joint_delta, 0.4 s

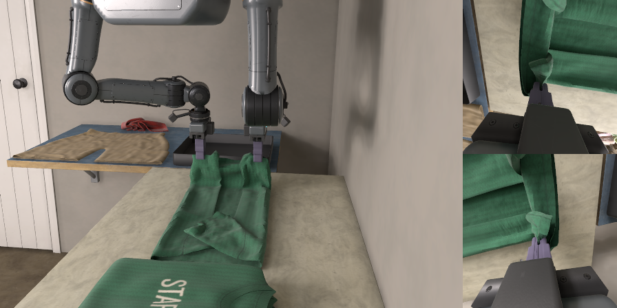R joints -9 6 -24 101 -10 -85 -75, 352 -100 117, 8 3 -100, 94 34 9, 4. L joints -11 15 -37 107 -17 -87 -14, 282 79 118, 8 3 -100, -94 -33 -8, 4. Torso joints 653. Base. Camera -979 -720 546, 85 46 -27, 48 -88 0

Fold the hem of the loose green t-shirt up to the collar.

R434519516606491478498498 L504544420573523458564497 B500500500
